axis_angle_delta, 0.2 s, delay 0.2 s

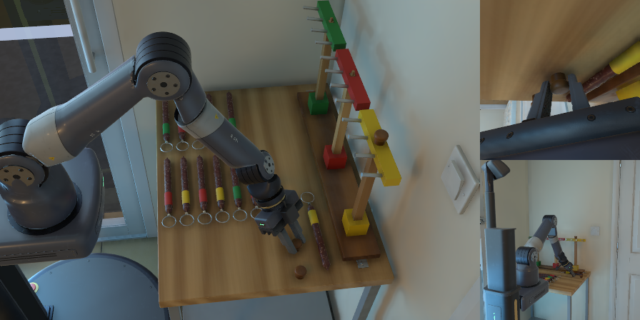R 626 -100 19, 41 -40 -82, 71 71 0, 27. Base. Camera 412 -746 1078, 8 65 -75, 99 -11 1

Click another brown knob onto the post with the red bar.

position: 0.1 0.3 3.5; rotation: -0.02 0.05 1.00 1.5; gripper: 2.5
